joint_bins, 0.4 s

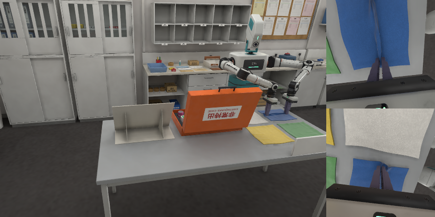R joints 87 1 -110 89 -93 69 -1, 382 54 17, 0 1 -100, -100 0 0, 6. L joints 93 55 -120 116 78 -65 -26, 383 253 16, 1 0 -100, -100 -1 -1, 9. Torso joints 339. Base. Camera 1871 -1205 823, -89 19 -41, 20 98 1

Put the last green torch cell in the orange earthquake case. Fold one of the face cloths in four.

136 131 134 132 135 134 126 9 137 131 134 131 138 118 124 13 128 128 128 128
